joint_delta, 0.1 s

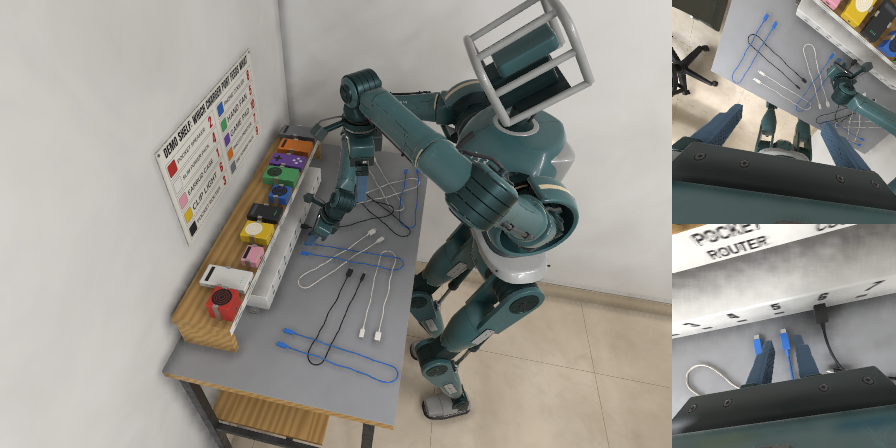R joints 83 25 -119 96 -135 65 -72, 519 -132 35, 49 -15 -86, -28 -96 1, 28. L joints 137 28 -105 92 -49 97 -119, 404 103 464, 0 0 -100, 0 -100 0, 110. Torso joints 422. Base. Camera 502 833 1060, -5 -70 -71, -100 8 -1

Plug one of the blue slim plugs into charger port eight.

R491502497492490485499500
